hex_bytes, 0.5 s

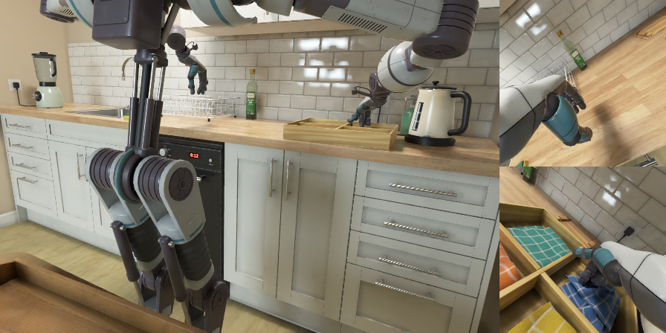R 485 188 1356, 2 99 13, 15 -13 98, 0, tips 73 103 113, 25 67 156, 9 54 93. L -248 45 1575, -1 100 0, -47 0 -88, 45, tips 21 -25 153, 30 -91 155, 6 -90 154. Base. Camera 1128, 1 25 97, 100 -3 0

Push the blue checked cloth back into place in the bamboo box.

7C98AB815800800800FFF8037FF8037FB82480B8008008008008008008008008009E6800800800800800800800800800800800800
